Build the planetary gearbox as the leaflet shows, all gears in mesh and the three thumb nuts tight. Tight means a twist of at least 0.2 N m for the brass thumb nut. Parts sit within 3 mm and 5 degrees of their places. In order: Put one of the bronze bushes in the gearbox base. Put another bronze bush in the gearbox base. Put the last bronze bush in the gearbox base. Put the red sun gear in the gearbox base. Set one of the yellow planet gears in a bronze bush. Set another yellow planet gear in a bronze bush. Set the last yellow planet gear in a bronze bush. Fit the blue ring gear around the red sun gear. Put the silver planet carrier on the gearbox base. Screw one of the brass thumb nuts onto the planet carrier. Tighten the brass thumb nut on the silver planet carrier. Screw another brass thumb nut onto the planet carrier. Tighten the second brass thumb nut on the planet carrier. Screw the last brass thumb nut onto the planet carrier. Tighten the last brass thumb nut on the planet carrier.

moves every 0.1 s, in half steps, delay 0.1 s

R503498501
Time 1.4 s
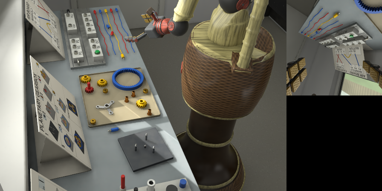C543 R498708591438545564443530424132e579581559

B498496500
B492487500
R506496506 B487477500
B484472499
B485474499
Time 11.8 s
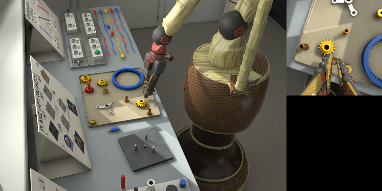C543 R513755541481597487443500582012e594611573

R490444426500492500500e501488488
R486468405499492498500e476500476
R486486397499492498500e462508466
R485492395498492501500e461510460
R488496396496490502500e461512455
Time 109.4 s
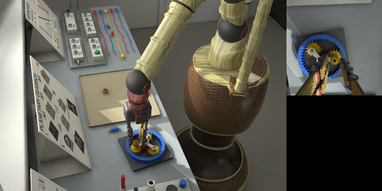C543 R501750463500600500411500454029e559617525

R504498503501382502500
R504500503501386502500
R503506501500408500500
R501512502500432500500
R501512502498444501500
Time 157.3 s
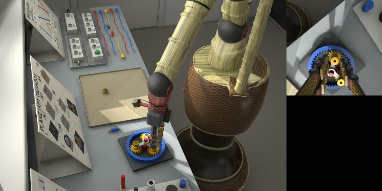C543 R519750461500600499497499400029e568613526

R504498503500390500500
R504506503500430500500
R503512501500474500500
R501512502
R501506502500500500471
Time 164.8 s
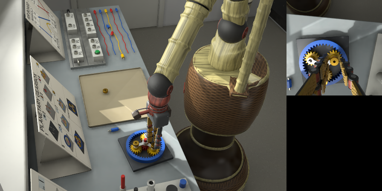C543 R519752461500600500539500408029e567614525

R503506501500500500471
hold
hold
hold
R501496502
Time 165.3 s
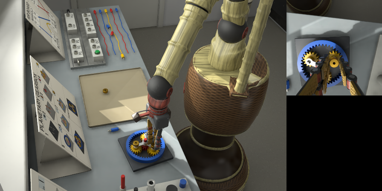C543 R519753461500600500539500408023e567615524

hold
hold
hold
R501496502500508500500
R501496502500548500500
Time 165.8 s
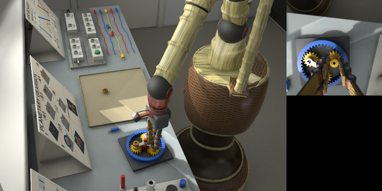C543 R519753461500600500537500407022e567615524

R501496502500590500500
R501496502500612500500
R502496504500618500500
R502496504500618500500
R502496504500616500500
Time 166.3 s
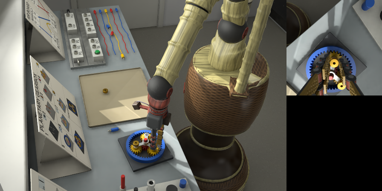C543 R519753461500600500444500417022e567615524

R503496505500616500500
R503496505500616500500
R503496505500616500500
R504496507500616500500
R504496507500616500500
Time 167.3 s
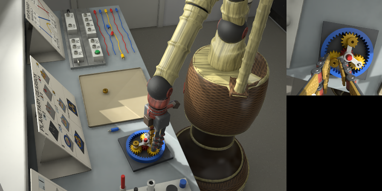C543 R518753461499600500463500593022e567615524

R507496505499616498500
R506496503499616498500
R506496503499618498500
R508496503499618498500
R505496502499618498500
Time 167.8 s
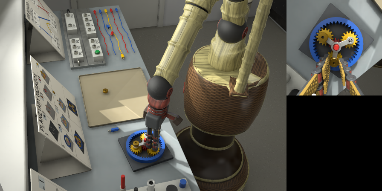C543 R518753461499600500564501577022e567615524

R504496503499618498500
R504496503500618500500
R504496503500610500500
R503496505500572500500
hold
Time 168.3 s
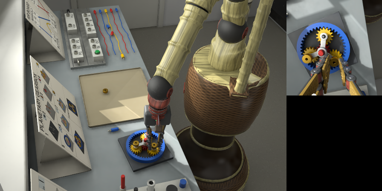C543 R518753461499600499600501494022e567615525

R504498503500506500500
hold
R504498503500504500500
R504498503500516500500
R504496503500526500500
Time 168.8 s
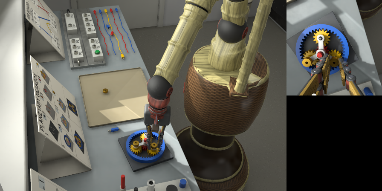C543 R518753461499600499599501485022e567615524

R504496503502520499500
hold
R504498503500504500500
hold
hold
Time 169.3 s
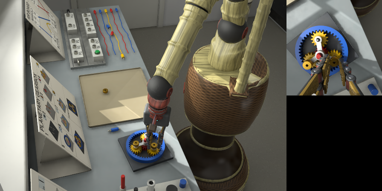C543 R518753461499600500598501480021e567615524

R504498503500502500510
R504498503500502500507
hold
hold
hold
R501496502
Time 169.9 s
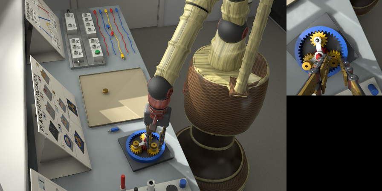C543 R519753461499600500598500479029e567615524

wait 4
R495470512500496500500
R486448525500488500510
R472444553500472500500
R458462579500456500500
R446478590500448500500
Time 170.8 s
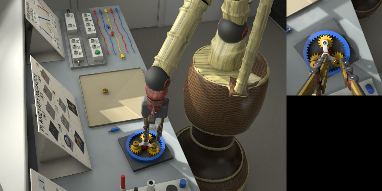C543 R514745469499600499600501494029e568609533

R443490593500446500500
R442496596503444501500
R443498598503444501500
R443498598501444502500
R443496598501446502500
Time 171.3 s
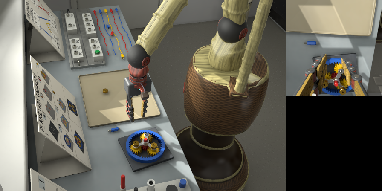C543 R499743495500600499590500543039e562607545

R443496598501446502500
R445496597501446502500
R445498597501444502500
R442498596504444503500
R442498596504446503500
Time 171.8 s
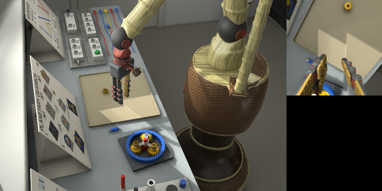C543 R483743521500600498557501582039e556607555

R442498596501446502500
R443504598501444502500
R445514592501446502500
R458540574503448501500
R469562553504452503500
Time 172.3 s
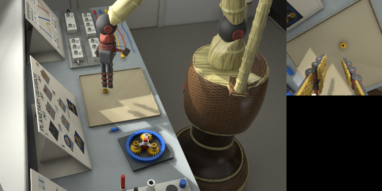C543 R468746546500600498511502599039e546611564

R485566528502460504500
R496554509501470502500
R503530501501482502500
R504508500
R503496501
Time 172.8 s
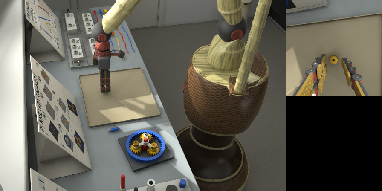C543 R465760551500600500482501598039e539617565

hold
R503500501
R503506501
R503514501
R503514501
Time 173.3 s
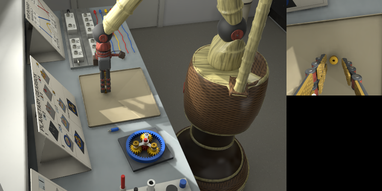C543 R465761551500600500482500598039e538618564

R503510501
R501504502
R501502502
R503500501
hold
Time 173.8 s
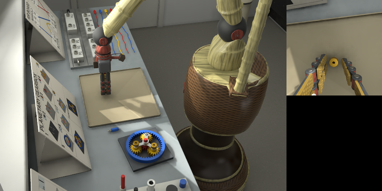C543 R465764551500600500482500598039e537620564

hold
R501496502500500500462
hold
hold
Re504512500
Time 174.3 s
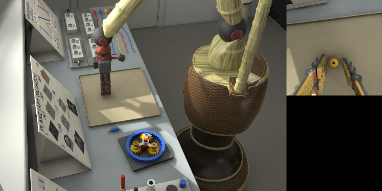C543 R465764551500600500482500598039e537620564

hold
hold
hold
hold
hold
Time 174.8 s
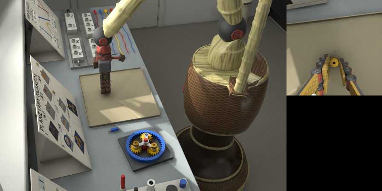C543 R465764551500600500482500598022e538620564

hold
hold
hold
R503468501
R503440501500498500500
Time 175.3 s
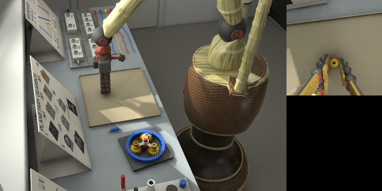C543 R465760551500600500482500598022e539619564

R508420494500480500500
R516424483500460500500
R525436462500436500500
R537456446500416500500
R543474436500408500500
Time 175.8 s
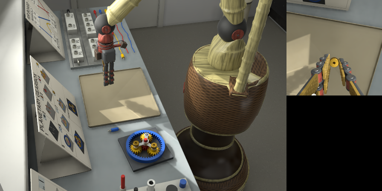C543 R470745543499600500441500581022e550610563

R546486433500408500500
R548494432500408500500
R548496432499406498500
R548498432499406498500
R548498432497408499500
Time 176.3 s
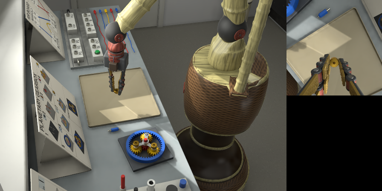C543 R482744525500600501400500507022e556608555

R548496432498408501500
R549496434498408501500
R548496432500408500500
R548496432499406498500
R546496433499406498500
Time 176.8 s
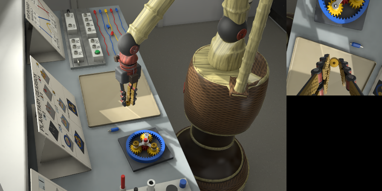C543 R495744504499600501437500422022e562607548

R546496433497408499500
R548496432497408499500
R548496432498408501500
R548500432498406501500
R545504435499410498500
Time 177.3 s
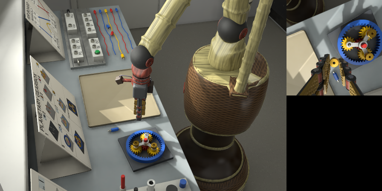C543 R507745485499600500518500402022e567607540

R538512448499422498500
R530518462497440499500
R517512480497466499500
hold
hold
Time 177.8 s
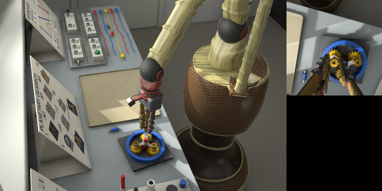C543 R512748477500600500552500415022e567610535

hold
R503506501
R503514501
R501514502
R501508502
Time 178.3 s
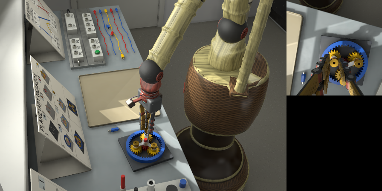C543 R512751477500600499552500415022e566611534

R501504502
R502504504
R501504502
R503502501
R504500503
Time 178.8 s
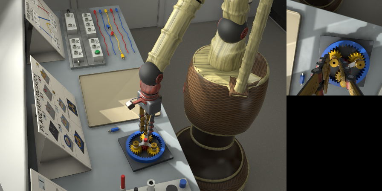C543 R512752477500600499552500415022e565612533

hold
hold
R504498503500550500500
R504498503502598499500
R504498503502618499500
R504498503500620500500
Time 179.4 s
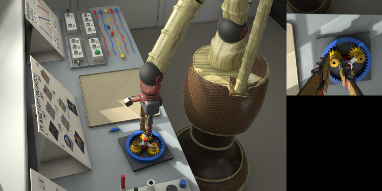C543 R512752477499600499509500400022e565612533

R504498503500620500500
R504498503499620498500
R504498503499620498500
R504498503499620498500
R505498504499620498500
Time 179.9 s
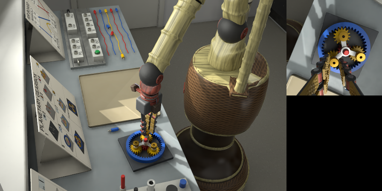C543 R512753477499600499415499448022e565612533

R505498504499620498500
R505498504501620497500
R505498504501620497500
R506498503499620498500
R506498503499620498500
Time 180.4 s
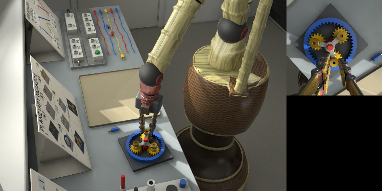C543 R511753477499600500415499553022e565612533

R505498502499620498500
R505498502499620498500
R505498502499620498500
R505498502499620498500
R505498502499620498500
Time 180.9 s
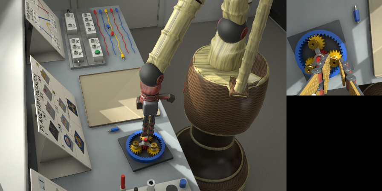C543 R512753477499600500510500599022e565612533

R505498502497620499500
R505498502497620499500
R504498503497620499500
R504498503499620498500
R504498503499620498500
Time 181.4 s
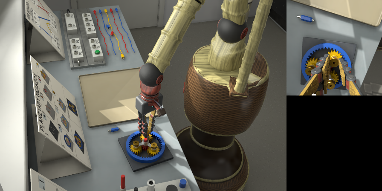C543 R512753477499600500594501535022e565612533

R504498503500620500500
R504498503500612500510
R504498503500570500507
R504498503500526500500
hold
